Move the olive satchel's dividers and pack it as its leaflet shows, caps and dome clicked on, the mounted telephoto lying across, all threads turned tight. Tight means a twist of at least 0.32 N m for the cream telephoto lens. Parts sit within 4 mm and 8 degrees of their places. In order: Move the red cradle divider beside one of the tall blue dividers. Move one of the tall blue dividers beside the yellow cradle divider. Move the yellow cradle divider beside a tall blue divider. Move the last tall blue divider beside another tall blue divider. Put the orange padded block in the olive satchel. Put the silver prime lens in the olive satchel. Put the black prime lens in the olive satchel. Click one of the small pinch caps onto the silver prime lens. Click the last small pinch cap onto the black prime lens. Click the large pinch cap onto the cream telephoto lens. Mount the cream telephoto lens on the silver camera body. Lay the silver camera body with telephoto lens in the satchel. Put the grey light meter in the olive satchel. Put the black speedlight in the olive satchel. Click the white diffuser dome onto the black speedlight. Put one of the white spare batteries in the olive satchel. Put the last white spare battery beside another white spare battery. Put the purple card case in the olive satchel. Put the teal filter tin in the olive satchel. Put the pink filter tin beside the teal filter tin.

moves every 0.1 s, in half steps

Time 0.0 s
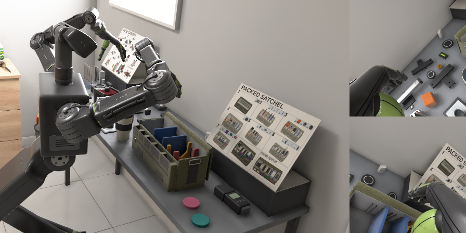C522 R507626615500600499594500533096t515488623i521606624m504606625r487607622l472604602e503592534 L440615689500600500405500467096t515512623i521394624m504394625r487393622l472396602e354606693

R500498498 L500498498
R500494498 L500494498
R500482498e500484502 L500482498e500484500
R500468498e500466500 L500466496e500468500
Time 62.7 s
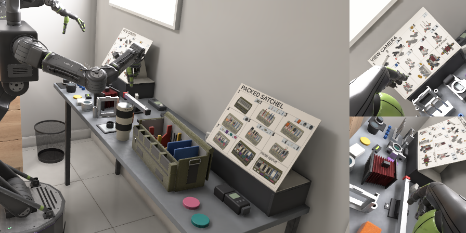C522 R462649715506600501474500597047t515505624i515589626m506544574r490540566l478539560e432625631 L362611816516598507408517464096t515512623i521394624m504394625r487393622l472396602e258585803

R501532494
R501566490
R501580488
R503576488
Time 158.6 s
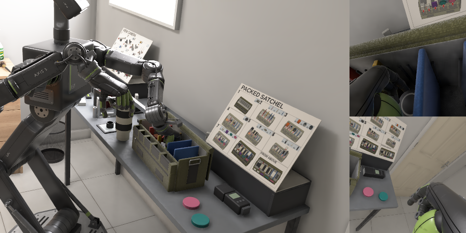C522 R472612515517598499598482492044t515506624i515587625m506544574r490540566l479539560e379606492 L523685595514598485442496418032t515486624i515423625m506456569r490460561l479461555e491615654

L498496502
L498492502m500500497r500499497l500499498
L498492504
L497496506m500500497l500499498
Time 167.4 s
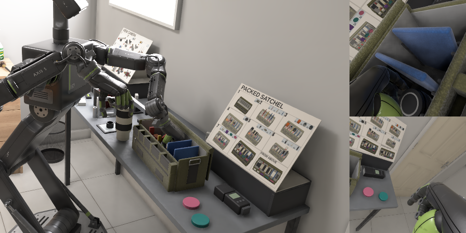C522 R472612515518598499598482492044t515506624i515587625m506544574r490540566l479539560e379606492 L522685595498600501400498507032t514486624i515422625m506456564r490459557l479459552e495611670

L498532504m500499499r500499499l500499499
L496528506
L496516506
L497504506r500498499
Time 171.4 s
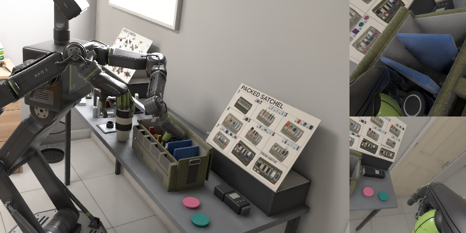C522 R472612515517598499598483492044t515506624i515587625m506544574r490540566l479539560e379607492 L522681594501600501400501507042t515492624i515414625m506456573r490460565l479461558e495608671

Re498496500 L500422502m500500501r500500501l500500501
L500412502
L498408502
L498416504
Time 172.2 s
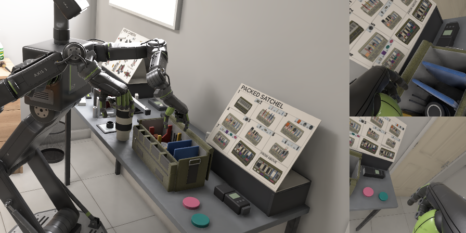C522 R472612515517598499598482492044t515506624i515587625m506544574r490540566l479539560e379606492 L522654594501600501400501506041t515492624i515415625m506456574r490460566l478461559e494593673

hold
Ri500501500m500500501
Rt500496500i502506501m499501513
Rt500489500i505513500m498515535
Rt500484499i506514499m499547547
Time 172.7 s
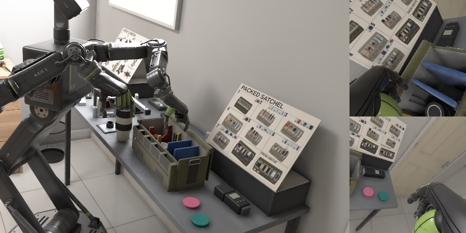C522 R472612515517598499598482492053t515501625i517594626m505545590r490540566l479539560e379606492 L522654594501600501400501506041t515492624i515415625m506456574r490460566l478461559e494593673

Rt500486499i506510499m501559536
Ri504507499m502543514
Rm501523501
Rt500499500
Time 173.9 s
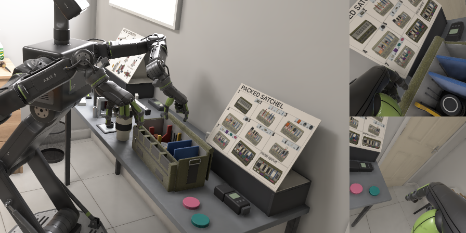C522 R478618509514599497594485470088t515495624i523595627m506600625r490540566l479539560e386609491 L521647609504600500401504512041t515492624i515415625m506456574r490460566l478461559e492589691

R529528468502534502500i501504498 L489452601498512496500e464484611
R529528468502534504500i500504498e540514501 L489452601498512496500e457492609
R529526470502534502500i500504498 L489452601498512496500e449500608
R531526470502534502500t500503501i500507498m500498500 L491452602499512494500e439502607
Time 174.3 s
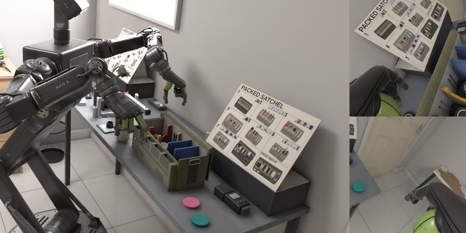C522 R485624501512599497584488446085t515496624i523595627m506598625r490540566l479539560e394612492 L519637631507600498403508521041t515492624i515415625m506456574r490460566l478461559e482587715

R531528470502534504500t500510501i500504499m500495500r500500498l500501498 L491454604499512494500e429508602
R529528470502536504500t500499500i501504498m501500500r500500501l500500499 L489454603498510496500
R529528470502534502500t500497499m500502500r500500501 L489454601498510496500
R529528470502534502500l500500501 L489452601498512496500
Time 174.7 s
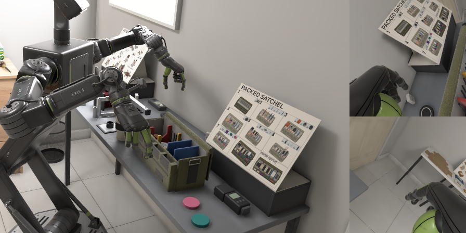C522 R491631494508600496567492426082t515498625i524596627m507596625r490540566l479539559e404616493 L518627653511599496405512529041t515492624i515415625m506456574r490460566l478461559e466591736

R529528468502534502500i500503498 L489452601498512496500
R531528468504534502500i500504498 L489454601498512496500
R531528468504534504500i500506498 L490454599498512496500
R529528466502534504500t500508501i500505499m500496500r500500499l501500499 L490458590498510496500
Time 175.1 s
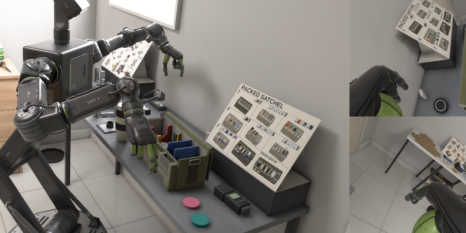C522 R498637487504600498546496411085t515496624i523595627m506598625r490540566l478539560e414618497 L516617674514599493408516537041t515492624i515415625m506456574r490460566l478461559e448599749

R529528466502534502500t500500501i500505498m501500500r501500500l501500500 L492464574498508496500
R529528466502534502500t500498500i500503498m500501500r501500500 L494480544500506498500
R531528466502534502500i500501499m500502500r500500501
R531528466502536502500i501502499r499500500
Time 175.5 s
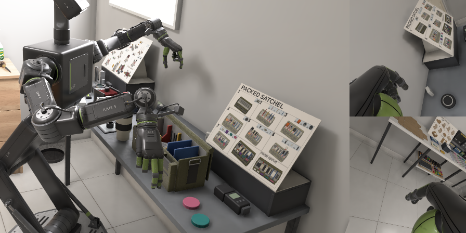C522 R505644480502600499522499403085t515497625i523596627m506597625r491540566l479539560e425620502 L516613685516598492410518541041t515492624i515415625m506456574r490460566l478461559e441603752

R527526470502532504500i501503498 L498498498
R514516481502520502500i501504498
Rt500505501i500507498m500498500
Rt501513501i500503499m500494500r500500497l500500498
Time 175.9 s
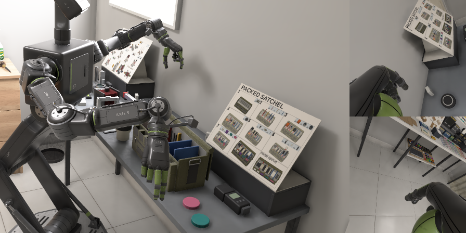C522 R509648476500600501506501400084t515497624i524595627m506597625r490540566l479539560e433619506 L516613684515599492410517541041t515492624i515415625m506456574r490460566l478461559e442603752

Rt501520501i500498500m500490500l500500497
Rt501519501i500495501m500491500r500500497
Rt499489499i500501498m500506500r500500502l500500502
Ri500502498m500509500r500500502l500500502 L500498498
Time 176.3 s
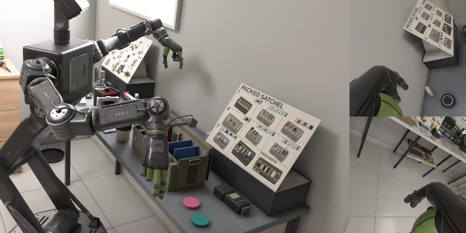C522 R509648476500600500507500400061t516514626i523591628m506589625r490540564l479539557e433619506 L516613684515599492410517541041t515492624i515415625m506456574r490460566l478461559e442603752

Ri500505498r500500502 L500498496
Ri501505499r500500501l500500501 L498498498
Ri500504499
Ri500502499
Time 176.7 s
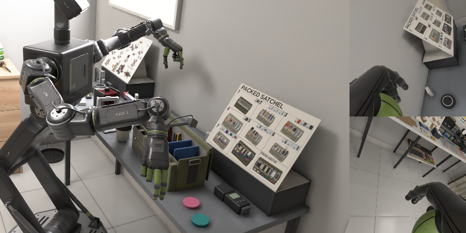C522 R509648476500600500507500400085t514497625i524596626m506597625r490540566l478539560e433619506 L516613684515599492410517541041t515492624i515415625m506456574r490460566l478461559e442603752

hold
B499502503
B498506511
B495513522
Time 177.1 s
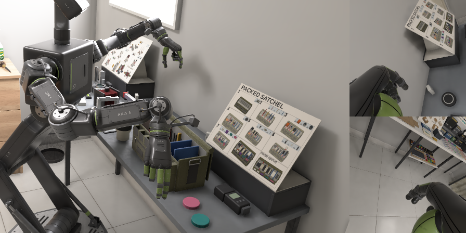C522 R512648479500600501509501400085t514497625i523597625m506597625r490540566l478539560e434619508 L514612687516599493409517539041t515492624i515415625m506456574r490460566l478461559e440603753

B491520533
R499492510498500500500 B488527544
B486532554
B484537563
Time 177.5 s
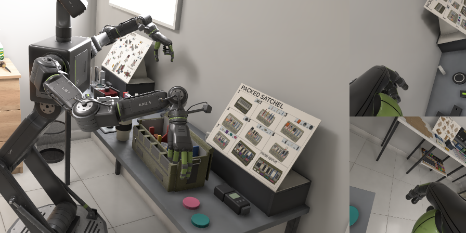C522 R529648512500600500523500403085t514497625i523597625m506597625r490540566l478539560e446619525 L502613718516599495405517525041t515492624i515415625m506456574r490460566l478461559e421603770

B481541569
B480543573
B479545577
B478546579
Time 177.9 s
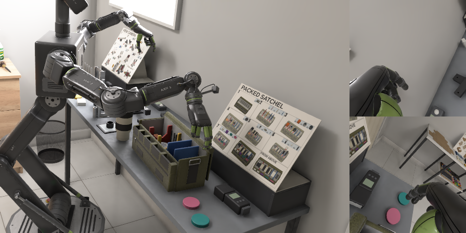C522 R547648565500600500544500410085t514497625i523597625m506597625r490540566l478539560e463619559 L474613761517599499402517504041t515492624i515415625m506456574r490460566l478461559e385603793

R496498500 B478546579
B479544576
B480543572
B482539566
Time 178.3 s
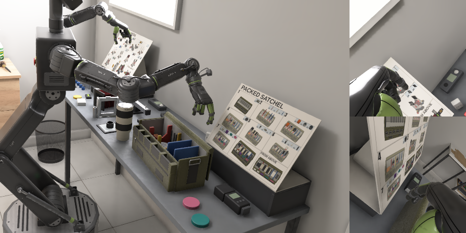C522 R551648622500600500563500422085t514497625i523597625m506597625r490540566l478539560e471619598 L437613796517598502403517482041t515492624i515415625m506456574r490460566l478461559e342603808

B485535559
B487530550
B490524541
B492517530
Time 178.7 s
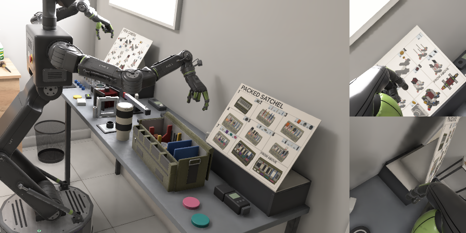C522 R547648658500600500573500432085t515497625i523597625m506597625r490540566l478539560e472619625 L410613814517598505407517468041t515492624i515415625m506456574r490460566l478461559e312602812

B495511518
hold
hold
hold
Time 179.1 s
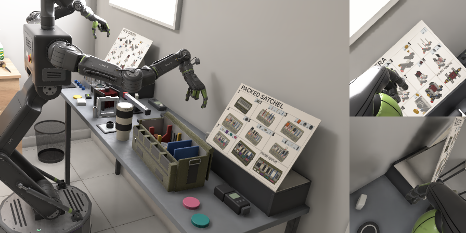C522 R547648663500600500575500434085t515497625i523597625m506597625r490540566l478539560e471619631 L406613816516598505408517466041t515492624i515415625m506456574r490460566l478461559e306602812

hold
hold
hold
hold
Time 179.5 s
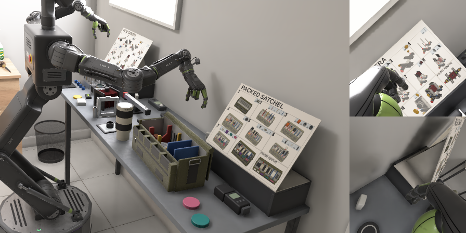C522 R547648663500600500575500434085t515497625i523597625m506597625r490540566l478539560e471619631 L406613816516599505407517466041t515492624i515415625m506456574r490460566l478461559e306603812

hold
hold
hold
R498522500
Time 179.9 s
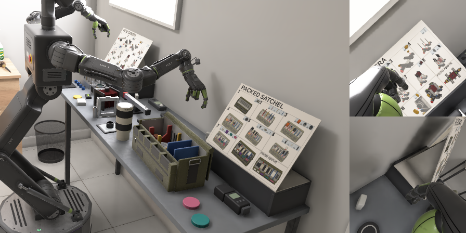C522 R547648662500600500575500434085t515497625i523597625m506597625r490540566l478539560e471619631 L406613816516599505407517466041t515492624i515415625m506456574r490460566l478461559e306603812

R498546504
R497570506500498500500
R499582508
R499592506
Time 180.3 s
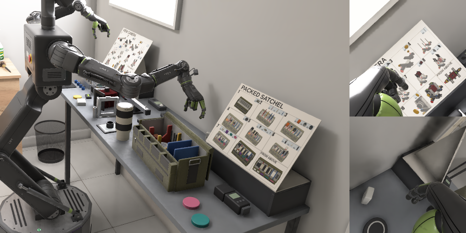C522 R547664664500600500575500434085t515497625i523597625m506597625r490540566l478539560e470626631 L406613816516599505407517466041t515492624i515415625m506456574r490460566l478461559e306603812

R497596506
R497596508500498498500
R497594510e491532513
R497584506500498500500
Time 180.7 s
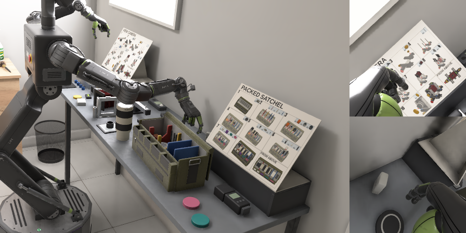C522 R546686666500600500576500435085t515497625i523597625m506597625r490540566l478539560e468634633 L406613816516599505407517466041t515492624i515415625m506456574r490460566l478461559e306603812

R497568506
R498538502
R498510500
hold
hold
